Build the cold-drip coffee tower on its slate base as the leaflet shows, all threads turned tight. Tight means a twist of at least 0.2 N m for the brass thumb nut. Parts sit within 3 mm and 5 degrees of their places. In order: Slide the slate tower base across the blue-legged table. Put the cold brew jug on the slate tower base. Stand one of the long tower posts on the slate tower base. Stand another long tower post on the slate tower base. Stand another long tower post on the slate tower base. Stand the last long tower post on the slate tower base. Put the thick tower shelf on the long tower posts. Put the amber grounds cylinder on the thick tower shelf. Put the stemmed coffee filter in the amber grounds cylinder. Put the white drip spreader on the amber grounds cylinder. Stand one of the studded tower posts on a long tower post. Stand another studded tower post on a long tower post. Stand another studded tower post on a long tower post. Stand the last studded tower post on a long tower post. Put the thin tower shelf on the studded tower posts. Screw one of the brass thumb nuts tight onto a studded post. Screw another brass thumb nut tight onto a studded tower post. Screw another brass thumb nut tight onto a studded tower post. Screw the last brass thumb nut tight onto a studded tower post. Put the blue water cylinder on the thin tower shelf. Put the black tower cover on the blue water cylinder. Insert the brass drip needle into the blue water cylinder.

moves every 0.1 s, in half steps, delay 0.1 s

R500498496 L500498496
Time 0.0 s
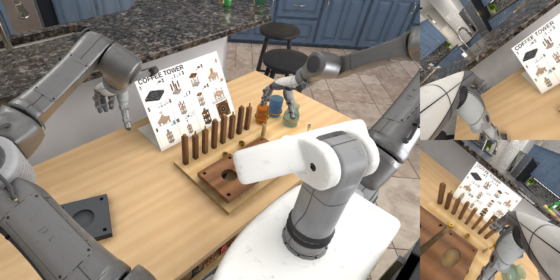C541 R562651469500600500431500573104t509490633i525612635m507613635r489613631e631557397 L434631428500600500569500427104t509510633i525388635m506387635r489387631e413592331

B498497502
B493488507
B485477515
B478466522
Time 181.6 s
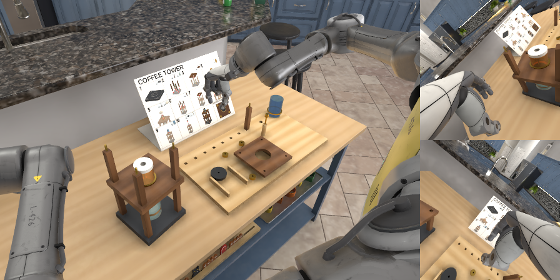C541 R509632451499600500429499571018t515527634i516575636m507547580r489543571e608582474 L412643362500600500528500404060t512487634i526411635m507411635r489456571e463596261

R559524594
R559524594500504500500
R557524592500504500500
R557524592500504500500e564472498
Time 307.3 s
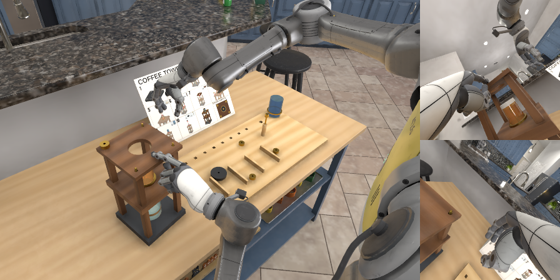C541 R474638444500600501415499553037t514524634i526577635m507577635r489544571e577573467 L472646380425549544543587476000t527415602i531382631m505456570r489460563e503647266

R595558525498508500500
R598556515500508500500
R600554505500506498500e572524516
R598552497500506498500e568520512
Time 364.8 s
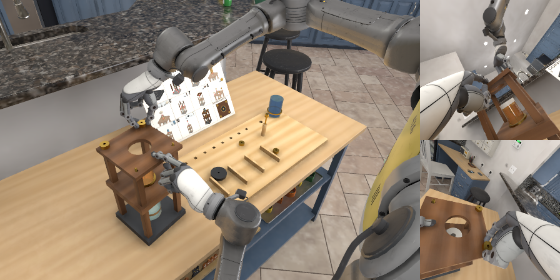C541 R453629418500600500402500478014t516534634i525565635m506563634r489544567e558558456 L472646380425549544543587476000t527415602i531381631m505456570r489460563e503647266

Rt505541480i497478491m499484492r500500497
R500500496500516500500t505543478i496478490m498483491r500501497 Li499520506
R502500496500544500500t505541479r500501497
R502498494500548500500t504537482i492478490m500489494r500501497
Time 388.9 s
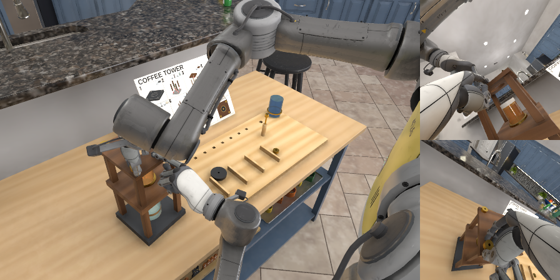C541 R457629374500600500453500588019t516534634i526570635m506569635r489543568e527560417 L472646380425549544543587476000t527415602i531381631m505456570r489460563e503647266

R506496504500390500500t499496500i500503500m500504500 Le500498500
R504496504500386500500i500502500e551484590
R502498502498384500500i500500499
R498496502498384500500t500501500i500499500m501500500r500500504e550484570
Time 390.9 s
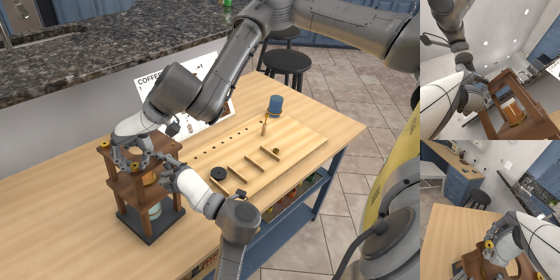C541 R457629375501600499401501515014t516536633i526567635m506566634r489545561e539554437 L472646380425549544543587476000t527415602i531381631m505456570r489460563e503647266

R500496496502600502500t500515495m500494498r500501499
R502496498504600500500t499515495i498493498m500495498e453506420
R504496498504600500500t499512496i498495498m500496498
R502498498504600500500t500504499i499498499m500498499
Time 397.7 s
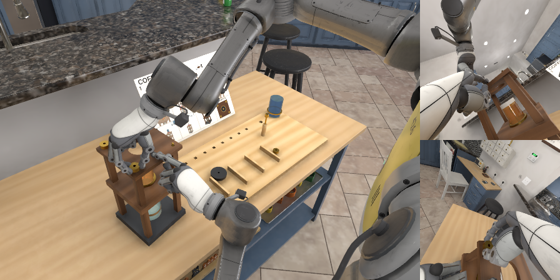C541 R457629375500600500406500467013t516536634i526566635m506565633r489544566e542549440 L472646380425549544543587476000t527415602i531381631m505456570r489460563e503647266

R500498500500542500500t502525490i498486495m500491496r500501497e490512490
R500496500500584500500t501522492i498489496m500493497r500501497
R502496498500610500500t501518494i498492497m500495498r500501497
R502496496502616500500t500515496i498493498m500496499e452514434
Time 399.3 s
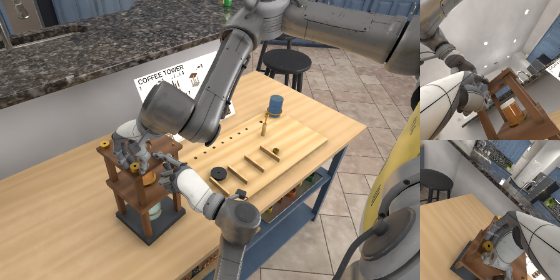C541 R457628374501600501408500540030t515528634i526573635m506575635r489544567e535553431 L472646380425549544543587476000t527415602i531382631m505456570r489460563e503647266

R500498502498384500500t501505500i500495500m500494500e548484566
R500498504496390500500i500495500m500495500r500500503
R500498504496428502500t501504500i500495500m500495500
R500500502496470502500t501503500m500496500
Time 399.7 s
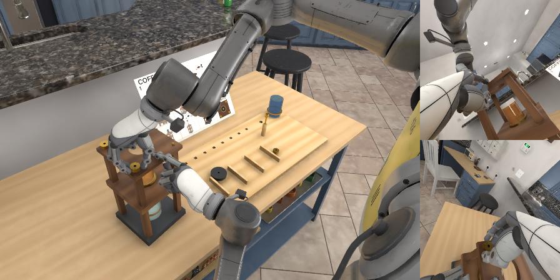C541 R457628375500600501405501470020t516532634i526568636m506569635r489543571e542549440 L472646380425549544543587476000t527415602i531381631m505456570r489460563e503647266

Rt501514496i499493498m500494498r500500499
R500500500498506500500t503530488i497485494m500488494r500500497
R502498500498544500500t504536483i497482492m499486492e492518494 Li499519505
R502496498500586500500t503531486i497484493m499489494r500500497
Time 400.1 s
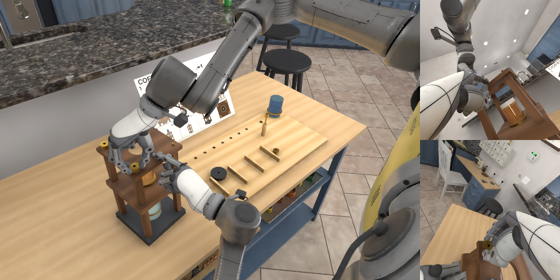C541 R457629375501600500402501479014t516536633i526567635m506565633r489543569e542550440 L472646380425549544543587476000t527415602i531381631m505456570r489460563e503647266

R500496498500608502500t503530487i497482493m500488495r500500497e463520455
R502496496502614502500t503528488i497483494r500500497
R502496496502616500500t502526490i497484495m500490496r500500497e445512414 Li499520505
R502496496502618500500t501520493i497488496m500492497
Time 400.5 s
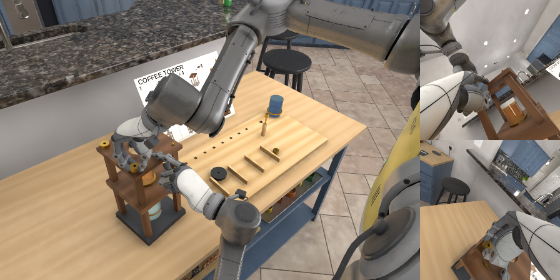C541 R457629374500600498417501555013t516536633i527566635m506565634r489544565e533554428 L472646380425549544543587476000t527415602i531381631m505456570r489460563e503647266

R502498496504616500500t500508498i499495499m500497499r500500501e449516398
R502500496504610498500t500500499i500500499m500500499
R502500498502574498500t500500499i500501500m500501500
R500500500502526498500 Li498520505
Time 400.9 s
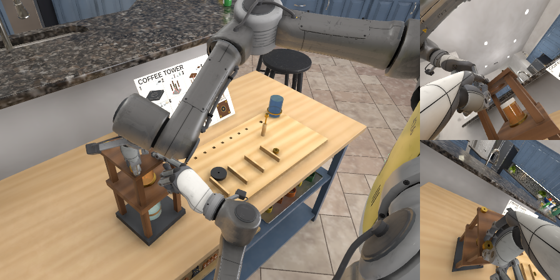C541 R457629374500600499475501597017t516534633i527568635m506567634r489544566e525559411 L472646380425549544543587476000t527415602i532381631m505456570r489460563e503647266

R502498502502464500500t500499500i500501500m500500499
R504498502502414500500t500498500i500502499m500502499e528476567
R506498502500390500500t499494501i500505500m500505500r500500502 Li497520505
R504496502498386500500t499494501m501506501r500500503e549476594
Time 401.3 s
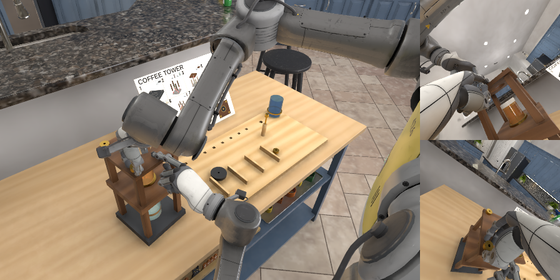C541 R457629374500600501432500574023t515531633i527571635m506570634r489543566e530555422 L472646380425549544543587476000t527415602i531381631m505456570r489460563e503648266

R502496504498386500500t499496501r500500504
R502496502498384500500t500501500i499499500m500501501r500500504
R500498502498384500500t501506500i499495500m500496501e550488570 Li498519505
R498496504496390500500r500500501
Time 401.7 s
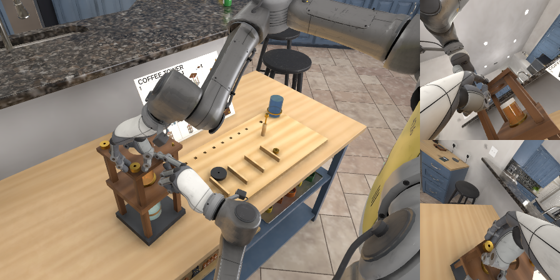C541 R457629374501600502400501499026t515530634i526571635m507573635r489543571e540552437 L472646380425549544542587476000t527415602i531382631m505456570r489460563e503647266

R498496504496428502500i500495500m500495500
R500500500t500499500i500499500m500499500
R500502500t501515496i499493498m500493497r500500498
R500500500498504500500t503530488i498486495m499486494r500500497
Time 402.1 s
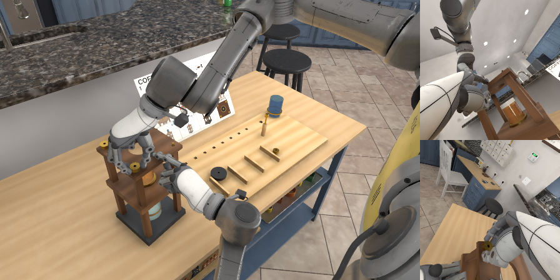C541 R457629375500600500405500468016t516534634i526567635m507566634r489543570e542550440 L472646380425549544542587476000t527415602i531381631m505456570r489460563e503646266

R500498500498542500500t503529488m499488494r500500497e492512492
R502496500500586500500t503529487i497485494m499489495r500500497
R502494498500610500500t503531486i497482493m500487494r500500497 Li499520505
R500496496502616500500t503532486m500486494r500500497e450514430
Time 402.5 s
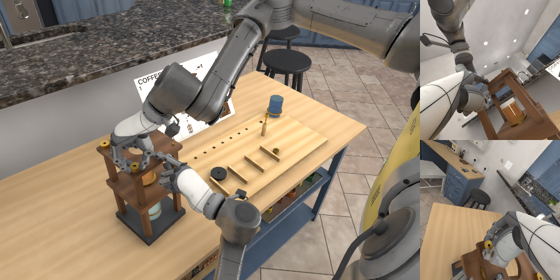C541 R457629375501600499401501517013t516536633i526567635m506566634r489544567e539554436 L472646380425549544543587476000t527415602i531381631m505456570r489460563e503647266

R502496496502616500500t503529488i497483494m500487495r500500497
R504496496504616500500t502522492i497488496m499491496e447508406
R502498496504616500500t501509498i498496499m500496499r500500501
R502498496504610500500t500500499i500501500m500500499
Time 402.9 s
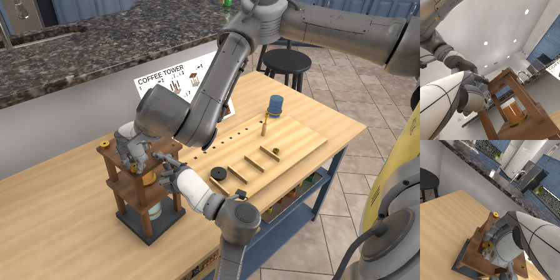C541 R457629374500600499447501585014t516535634i527566635m506566634r489543564e528556419 L472646380425549544543587476000t527415602i531381631m505456570r489460563e503647266

R502498498502574498500t500500499m500501500
R500500500502526498500t500500499i500501499
R502500502502466500500t500499500m500500499e507486520
R504498502500416502500t500498500i500502500m500502499
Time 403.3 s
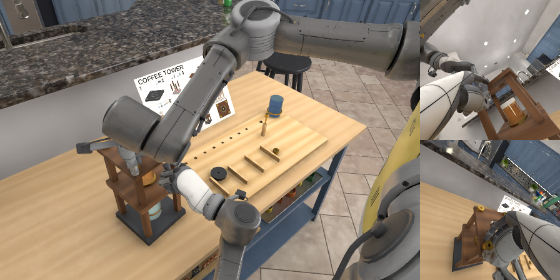C541 R456629374500600500466500594018t516534633i527568635m506568634r489544566e526558413 L472646380425549544543587476000t527415602i531381631m505456570r489460563e503647266

R506496502500390500500t499494501i500505501m501505500r500500502e541470589
R506498504500384500500t499494501i499505501m501506501r500500503
R502496504498384500500t499496501m500504501r500500504e555488594
R500496502498386500500t500501500i499498500m500500501r500500504
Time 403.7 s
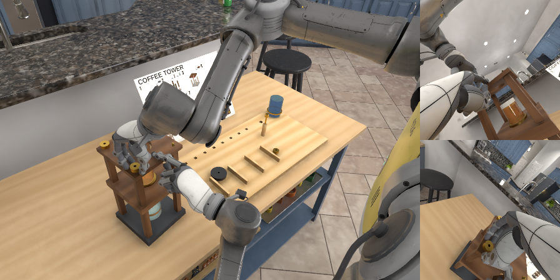C541 R457628374501600501408500540029t515528634i526573635m507574635r489543569e535553431 L472646380425549544543587476000t527415602i531382631m505456570r489460563e503647266

R500498502498386500500t501506500i500495500m500496500e546486564 Li498519504
R500498502496388500500i500495500
R500496504496426502500i500495500m500495500
R500498502t500499500m500496500
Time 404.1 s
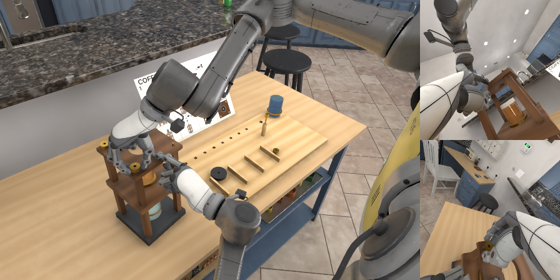C541 R457628375500600501405501469020t516532634i526568636m507570635r489543571e542549440 L472646380425549544543587476000t527415602i531382631m505456570r489460563e503647266

Rt500500499i500499500m500499500
R502500500498500500500t501512497i499494498m499497498r500500498
R502500500t502520494i498490497m499494497r500500497
Rt502518495r500500497
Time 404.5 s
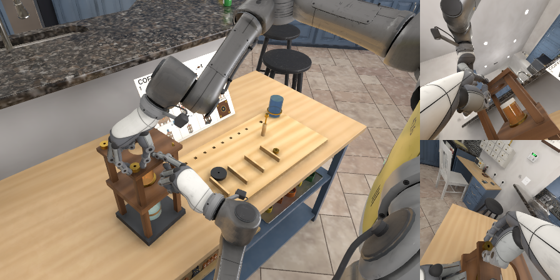C541 R457629375500600500405500467016t516534634i526566635m506566634r489544570e543550441 L472646380425549544543587476000t527415602i531382631m505456570r489460563e503647266

Rt502520493i498489496m500494498r500500497
Rt502522492i498487495m500493497r500500497
R500500500500504500500t501522492i498488495r500500497 Li499519505
R500498500500542500500t501520493i498489496m500494498r500500497e490510490
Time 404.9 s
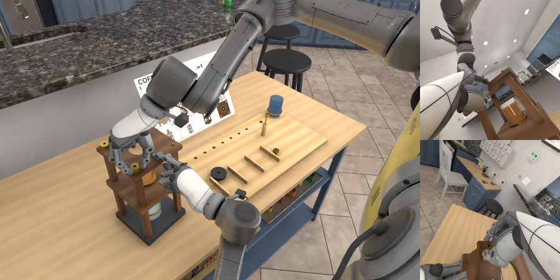C541 R457629375500600500405500468014t516535633i526565635m506566633r489544566e543550441 L472646380425549544543587476000t527415602i531382631m505456570r489460563e503647266

R500496500500586500500t501522492i497488496m500493497r500501497
R500496498500610500500t502524491i497487496m500492497r500501497 Li498519505
R502498498502614500500t502526490i497486495r500501497e452518434
R504498498502616500500t502526491i497485495m500491497r500501498e447506416
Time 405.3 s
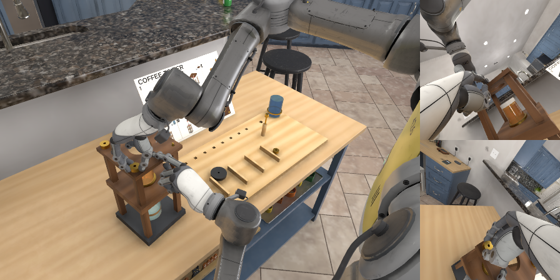C541 R457629375501600499407501537014t516535633i526566635m507565634r489545562e536555433 L472646380425549544543587476000t527415602i531381631m505456570r489460563e503647266

R504498498502616500500t501520493i498488496m500493497
R502498498504616500500t500507498i499495499m500497499r500500501
R502500496504610498500t500499500i499500500m500500499e457526403
R502500498504572498500i499501500m500501500
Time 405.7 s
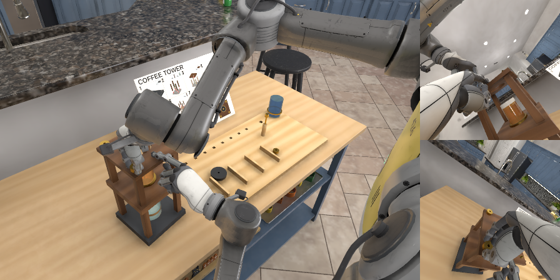C541 R457629374500600499465501594016t516534634i526567636m507566634r489545562e526558414 L472646380425549544543587476000t527415602i531381631m505456570r489460563e503647266

R502500500502524498500t500499500
R504500502502466500500i500500499m500501500
R504500502500416500500t500498499i500502499m500502499e526482565
R506498502500390500500t499495500i500506500m500505500r500499502
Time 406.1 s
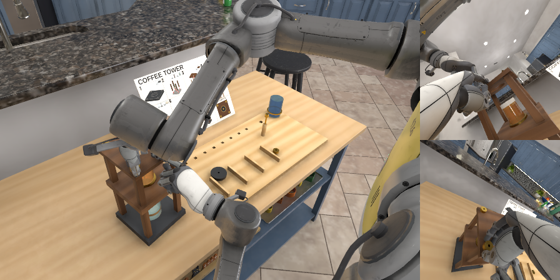C541 R457629374500600500449500586020t516533634i526568635m507569634r489545562e528557417 L472646380425549544543587476000t527415602i531381631m505456570r489460563e503647266

R506496502500384500500i500506500m500507501r500499505e549476594
R504498502498384500500m500504501r500499506 Li498519505
R500496502498384500500t500501500i500498500m500501501r500499507e555488584
R498496504496386500500t501505500i500496500m500496500 L500508500
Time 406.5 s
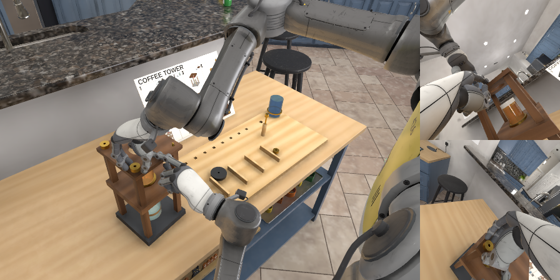C541 R457629374501600502402501520029t515528634i526573635m507574635r489543569e537553435 L472646380425549544543587476000t527415602i531381631m505456570r489460563e503647266

R498496504496390500500i500496500m500496500e537470543
R500498504496428502500i500495500m500496500
R500498502496470504500t500503500i500496500m500496500
Rt500498500m500496500
